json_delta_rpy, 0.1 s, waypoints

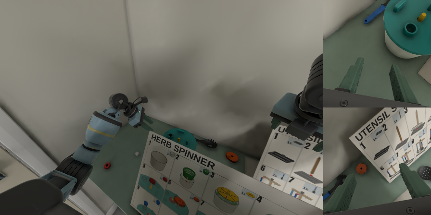R 514 -220 322, 44 -35 -83, -63 -78 -1, 74. L 582 245 133, 30 -55 -78, -91 -40 -7, 44. Base. Head 21 34. Camera 198 32 545, 77 30 -56, 36 -93 0

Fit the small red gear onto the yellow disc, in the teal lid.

{"right": {"position": {"x": 0.8, "y": -0.2, "z": 0.7}, "rotation": {"roll": 0.0, "pitch": -0.2, "yaw": 0.5}}, "left": {"position": {"x": -40.1, "y": 23.2, "z": -13.3}, "rotation": {"roll": -0.2, "pitch": 0.8, "yaw": 9.6}}, "base": {"forward": 0.1, "left": -0.3, "turn_left": 0.0}}
